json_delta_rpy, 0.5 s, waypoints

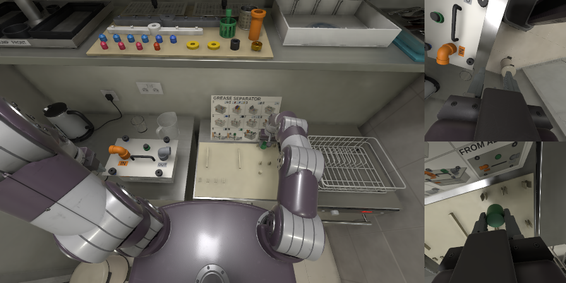R 566 -300 57, 0 0 -100, -10 -100 0, 39. L 217 401 361, 1 0 -100, -99 -16 -1, 44. Base. Camera 14 1 904, 55 2 -83, 3 -100 0

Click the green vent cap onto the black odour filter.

{"right": {"position": {"x": -38.1, "y": 131.6, "z": 130.5}, "rotation": {"roll": -0.2, "pitch": 0.7, "yaw": -7.3}, "grip": 0.31}, "left": {"position": {"x": -0.4, "y": 0.8, "z": -0.1}, "rotation": {"roll": -0.1, "pitch": 0.0, "yaw": 0.0}}, "base": {"forward": 0.0, "left": 0.2, "turn_left": 0.0}}
